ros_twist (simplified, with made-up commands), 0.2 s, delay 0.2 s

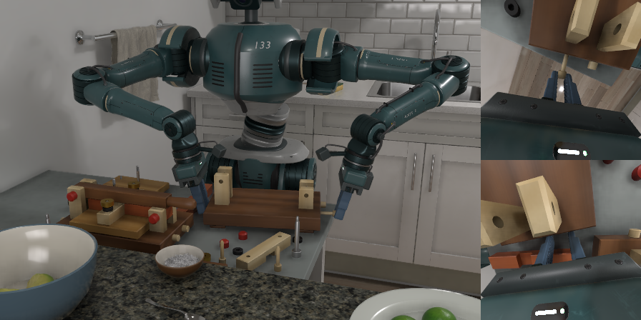R 399 -6 31, -5 24 -97, 98 19 -1, 28. L 337 316 31, 7 -25 -97, -98 -20 -1, 13. Base. Camera 1507 475 543, -90 -31 -31, -32 95 -1

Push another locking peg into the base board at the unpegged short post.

right_twist: {linear: {x: 0.000, y: 0.000, z: 0.000}, angular: {x: 0.00, y: 0.00, z: 0.00}}
right_gripper: {position: 0.028}
left_twist: {linear: {x: 0.000, y: -0.007, z: -0.001}, angular: {x: 0.00, y: 0.00, z: 0.00}}
left_gripper: {position: 0.000}
cmd_vel: {linear: {x: 0.000, y: 0.000}, angular: {z: 0.00}}
